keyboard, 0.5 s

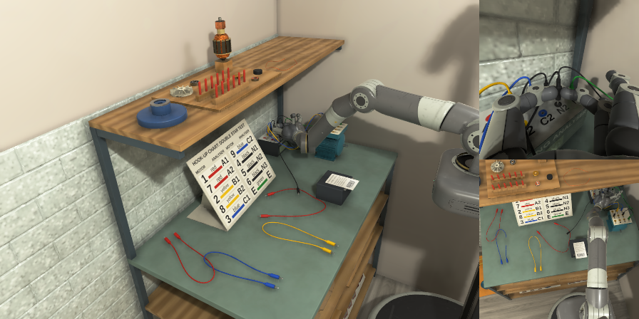R 172 791 1729, -32 7 95, 95 1 32, 4, tips 0 -15 159, 30 94 176, 0 12 160, -30 95 176. Base. Camera 910, -3 49 87, 100 6 0

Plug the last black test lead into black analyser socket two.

> f10 x4
